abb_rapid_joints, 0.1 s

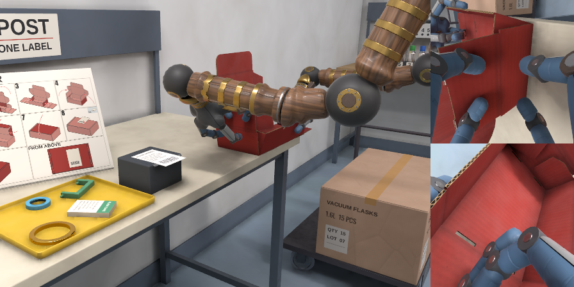R joints 52 20 -57 76 76 -85 -2, 636 -106 894, 3 86 -51, 100 -2 3, 177, tips 0 -80 177, -25 0 112, 0 116 176, 17 0 147. L joints 37 19 -29 81 66 -102 -45, 643 167 949, -2 -83 -56, -70 41 -59, 64, tips 0 42 179, 41 0 179, 0 -41 179, -42 0 179. Torso joints 533. Base. Camera -36 1197 1264, 56 -78 -29, -81 -59 0
T_ROB_R: MoveAbsJ [52.0,19.5,-56.6,76.4,75.9,-84.8,-1.8], vmax, fine, tool0;
T_ROB_R: g_MoveTo 176.7;
T_ROB_R: Set_thumb [0.0,-80.0,177.3];
T_ROB_R: Set_index [-25.3,0.0,112.0];
T_ROB_R: Set_middle [0.0,116.3,175.7];
T_ROB_R: Set_ring [16.6,0.0,146.6];
T_ROB_L: MoveAbsJ [37.5,19.0,-29.4,80.6,65.8,-101.8,-44.7], vmax, fine, tool0;
T_ROB_L: g_MoveTo 63.7;
T_ROB_L: Set_thumb [0.0,41.8,179.0];
T_ROB_L: Set_index [41.5,0.3,179.0];
T_ROB_L: Set_middle [-0.3,-41.5,178.9];
T_ROB_L: Set_ring [-41.8,0.2,178.7];
Set_torso [532.7];
Set_base [0.0,0.0,0.0];

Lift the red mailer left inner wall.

T_ROB_R: MoveAbsJ [51.9,19.6,-56.6,76.3,76.0,-84.9,-1.9], vmax, fine, tool0;
T_ROB_R: g_MoveTo 173.6;
T_ROB_R: Set_thumb [0.0,-81.1,179.4];
T_ROB_R: Set_index [-25.8,0.0,113.3];
T_ROB_R: Set_middle [0.4,113.9,176.8];
T_ROB_R: Set_ring [20.3,0.0,142.0];
T_ROB_L: g_MoveTo 64.5;
T_ROB_L: Set_thumb [0.0,41.9,179.0];
T_ROB_L: Set_index [41.6,0.2,179.1];
T_ROB_L: Set_middle [-0.3,-41.9,179.2];
T_ROB_L: Set_ring [-41.3,0.2,178.6];
